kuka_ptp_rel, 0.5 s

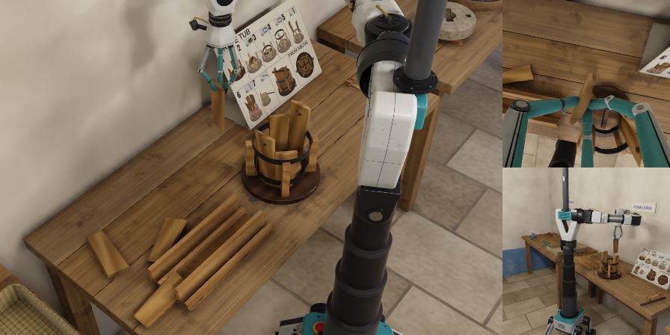R joints 81 72 -76 106 -90 93 -7, 453 -327 336, 2 5 -100, -75 -66 -5, 7, tips 0 -17 199, 6 3 197, -3 4 197. Torso joints 522. Base. Camera 122 1075 1459, 12 -69 -71, -99 -17 0

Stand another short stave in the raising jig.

PTP_REL {A1 -2.01, A2 5.64, A3 1.63, A4 1.49, A5 2.52, A6 2.76, A7 -56.26}
GRIP(6.0)
SET_thumb({thumb_x 0.0, thumb_y 0.9, thumb_z 0.3})
SET_index({index_x 1.2, index_y -1.1, index_z -0.4})
SET_middle({middle_x -2.1, middle_y 0.0, middle_z 0.2})
